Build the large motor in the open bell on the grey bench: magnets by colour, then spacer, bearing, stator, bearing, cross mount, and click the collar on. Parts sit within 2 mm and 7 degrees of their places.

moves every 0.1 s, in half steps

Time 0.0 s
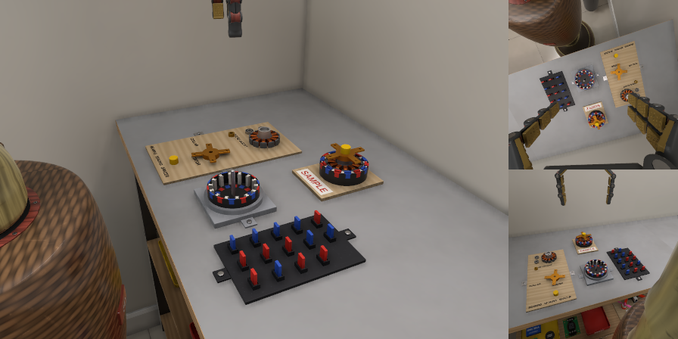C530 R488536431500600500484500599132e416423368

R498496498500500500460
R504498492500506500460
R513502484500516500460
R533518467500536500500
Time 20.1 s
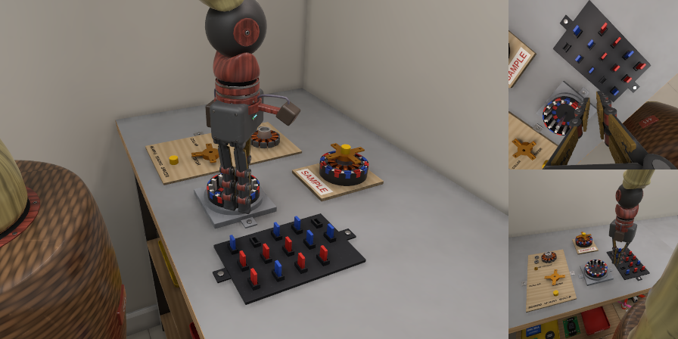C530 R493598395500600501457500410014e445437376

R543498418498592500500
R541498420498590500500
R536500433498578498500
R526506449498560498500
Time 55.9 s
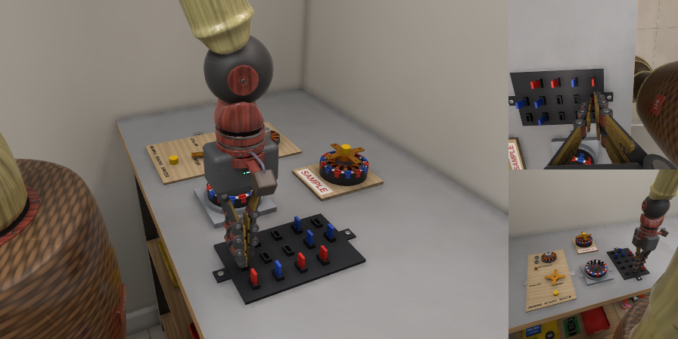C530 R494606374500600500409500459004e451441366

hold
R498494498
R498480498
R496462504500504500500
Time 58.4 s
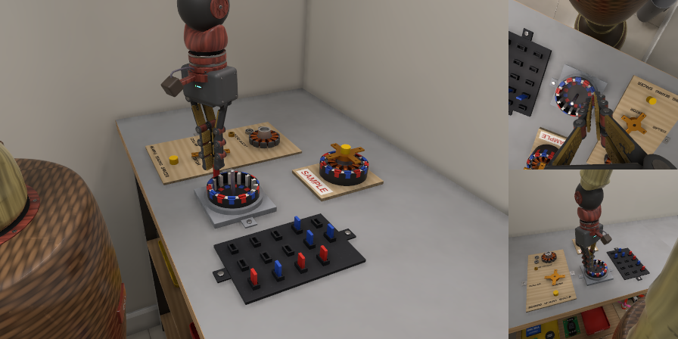C530 R479596427501600499422502563004e437438389

hold
R498500498
R498502498500500498500
R498508498
R498510496
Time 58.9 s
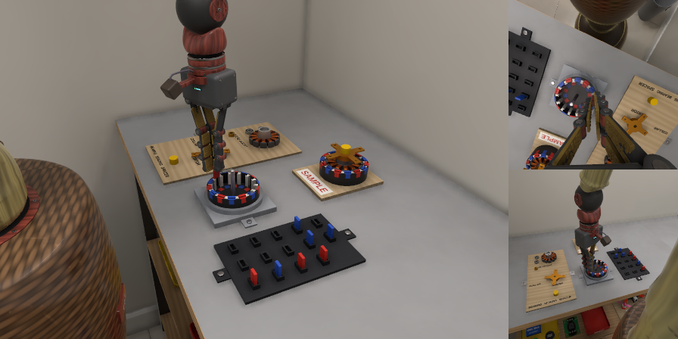C530 R479598427502600499422502563004e437439389

hold
hold
R498498498
hold
R498500498
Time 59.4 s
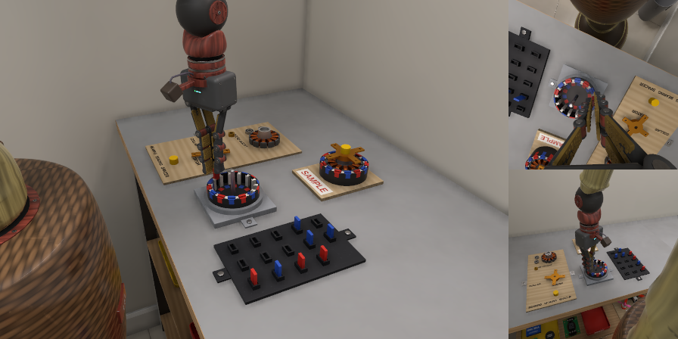C530 R479598427502600499422502563004e438439390

R498506498
R498512498
R498514498
R498512498500500500510
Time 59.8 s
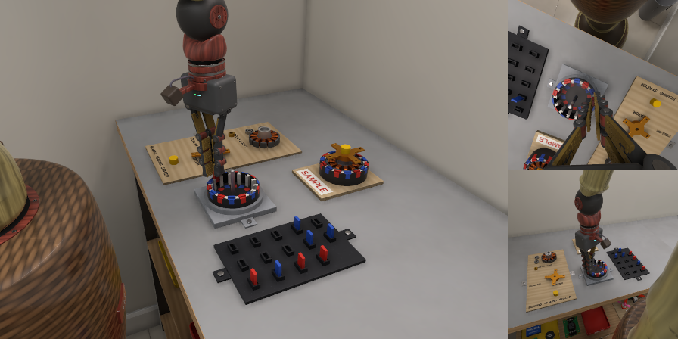C530 R479600427502600499422502563004e439440391

R498506498500500500508
hold
hold
hold
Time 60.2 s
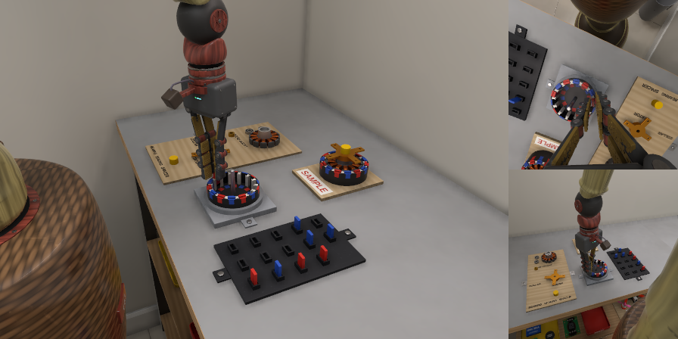C530 R479601427502600499422503563014e439441392

hold
hold
R498486498
R498476500
R492476504502500502500
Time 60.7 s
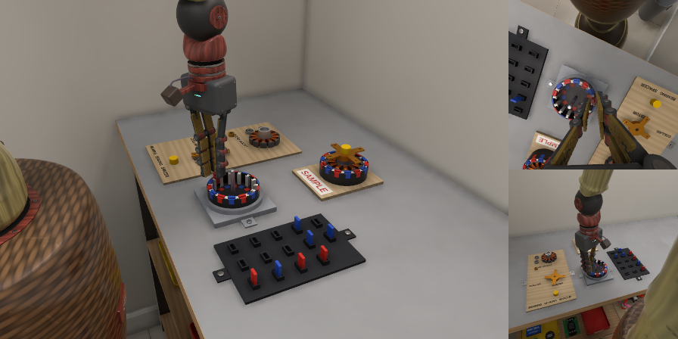C530 R479599427502600499422502563014e438440390

R488486506504500504500
R490502506
R492512502
R494520498
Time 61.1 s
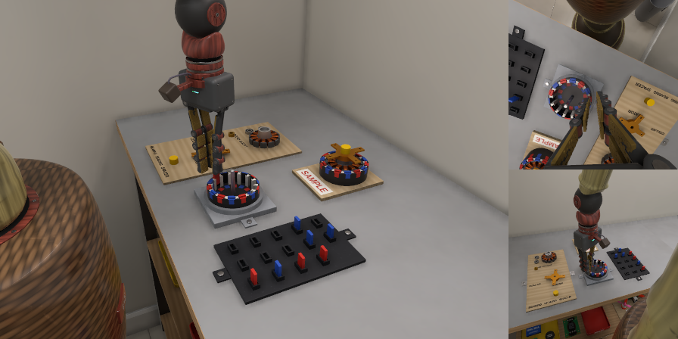C530 R477599428500600500422500563014e438440391

R496522496
R496518496
hold
hold
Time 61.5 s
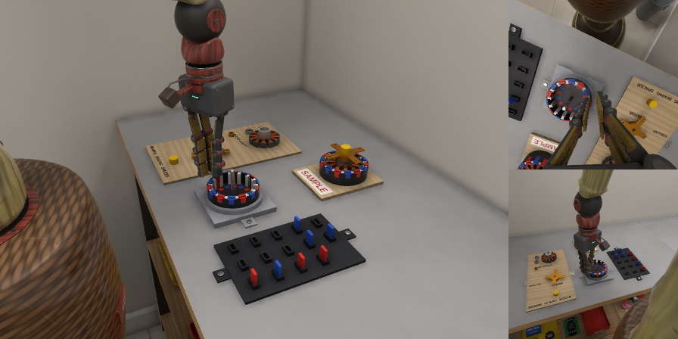C530 R477601428501600500422501563014e439441392

R496492498
R500472494500496502500
R519448481500484502500
R543436462502466500500
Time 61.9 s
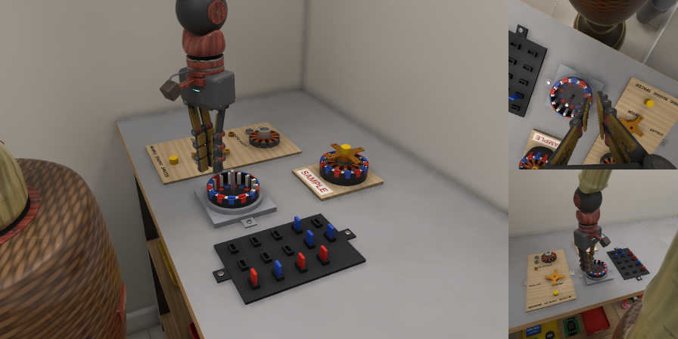C530 R478596427500600500420500559014e437438388

R566454440500446500500
R583478427500430500500
R595496420498424500500
R599500420498422500500
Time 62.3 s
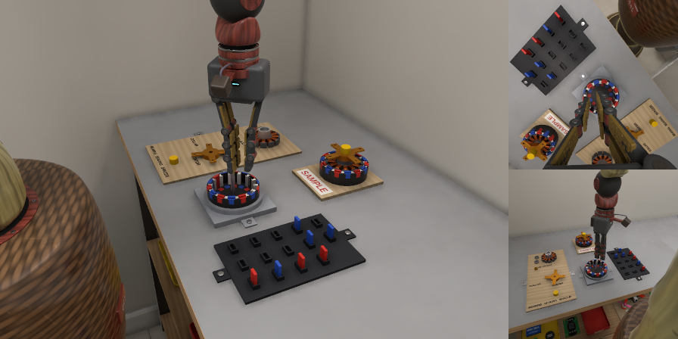C530 R495591414500600501402499519014e442437380

R595504418498422498500
R589512421498424498500
R572532435498438498500
R550552456498456498500
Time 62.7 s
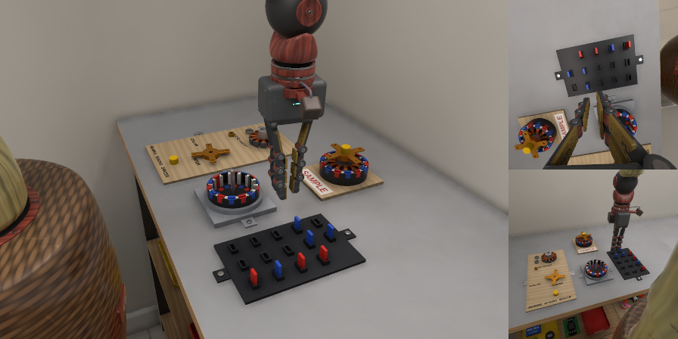C530 R513594399499600501405499468014e454441376

R525552477498476496500
R508538492
R498518498
hold
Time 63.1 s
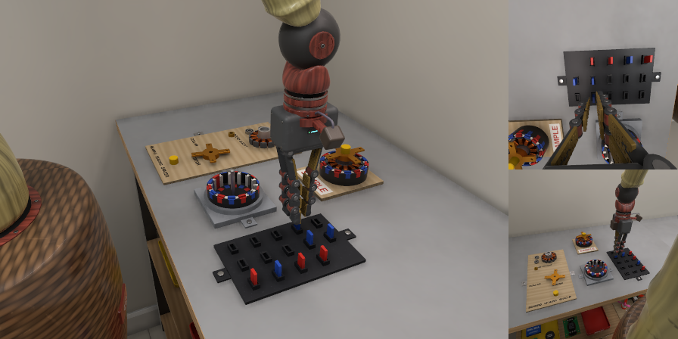C530 R516603396500600500409500458014e460446377

hold
hold
R500508498
R500518498
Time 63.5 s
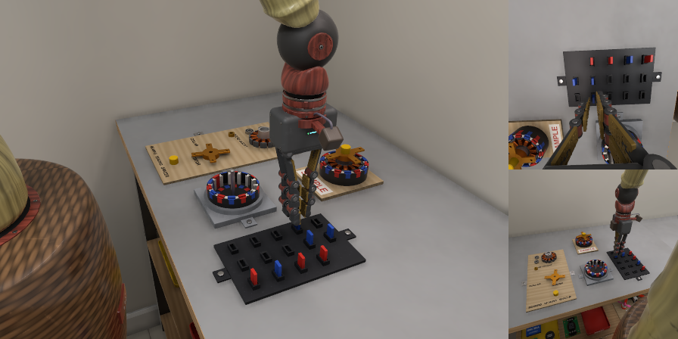C530 R516603396500600500409500459014e461446377

R498516498
R500506498502500500486
hold
R498498496500500500500
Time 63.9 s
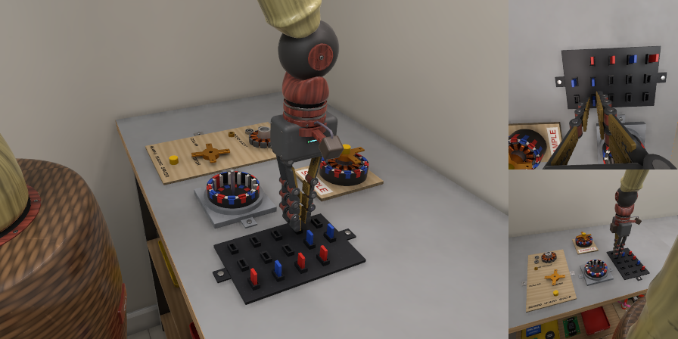C530 R517606396500600500409500459014e462448377

hold
hold
hold
R498496498
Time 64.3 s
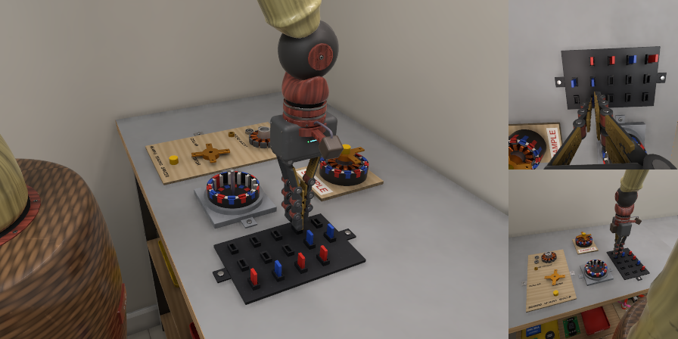C530 R517606396500600500409500459004e462448378

hold
R498494498
R498480498
R492458502500508500500
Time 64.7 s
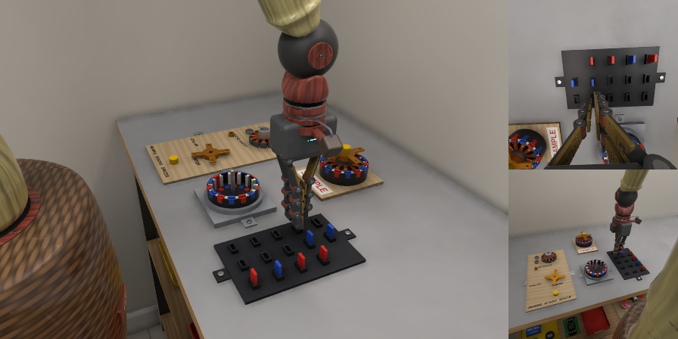C530 R516605396500600500409500459004e462447377

R475432521500532500500
R455416542500558500500
R438420560500578500500
R428438569500592500500
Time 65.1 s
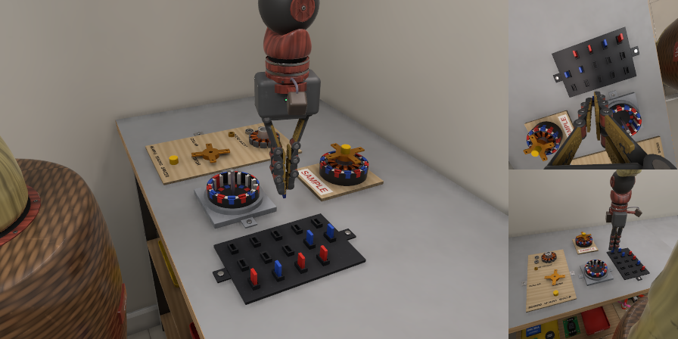C530 R509590404501600500400501493004e448438377

R425466573500598500500
R425486573502600502500
R425498571502600502500
R428504569502598500500
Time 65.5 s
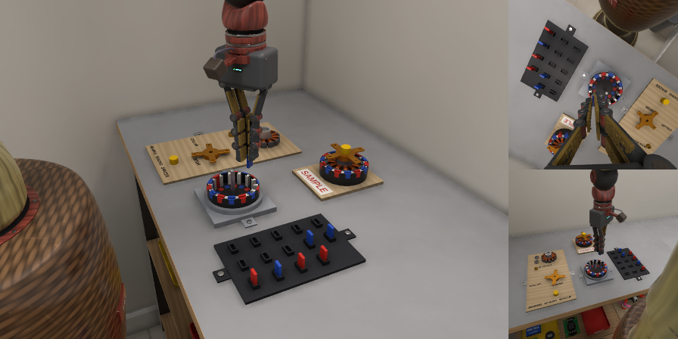C530 R494586419501600498419502559004e438435381

R434522562502586500500
R446540550502570500500
R467548529502542500500
R486540511
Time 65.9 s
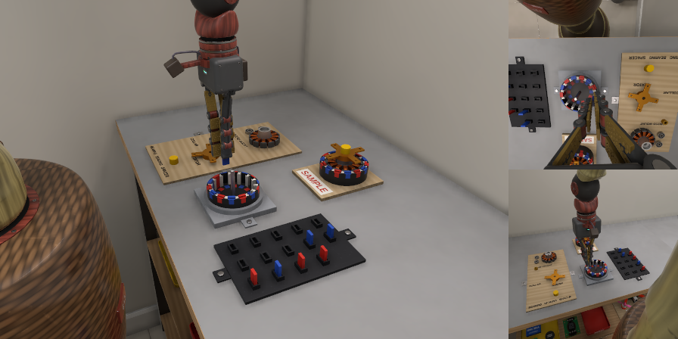C530 R483593430501600498457503590004e437438389

R496524498
R498506496502500500500
hold
R498496498
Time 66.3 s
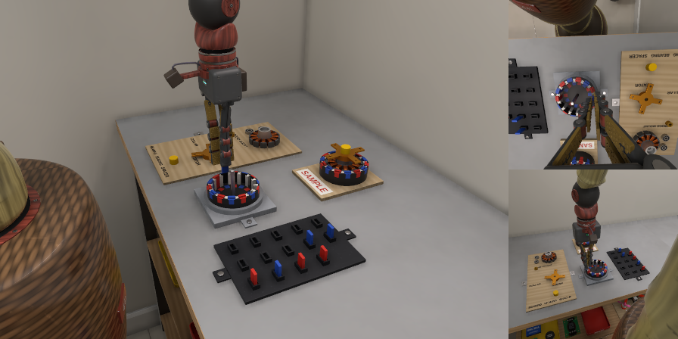C530 R483596429501600499458502591004e439439390

hold
hold
hold
hold
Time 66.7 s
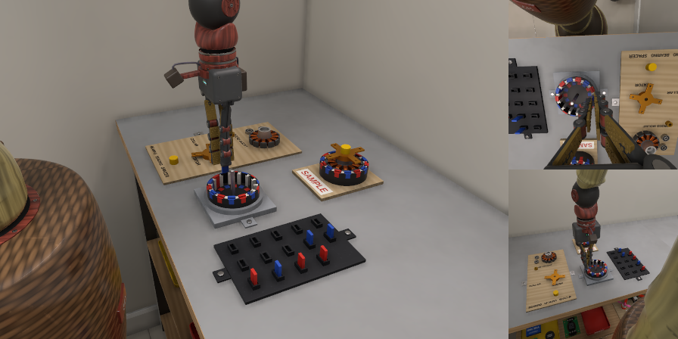C530 R483596430501600499458502591004e439440390

R498500498
R496504498498500500500
R496508498
R498510498
